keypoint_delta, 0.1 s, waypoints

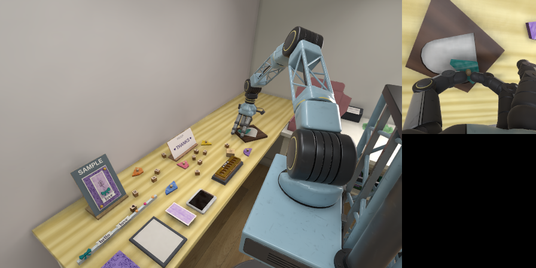R 299 726 1254, -7 99 -11, -54 -13 -83, 5, tips 0 -16 158, 30 109 169, 0 13 161, -30 110 169. Camera 765, 2 52 85, 100 -3 0

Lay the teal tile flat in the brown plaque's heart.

R504502499497499497500501505t500503498i500502499m500497499r500506495
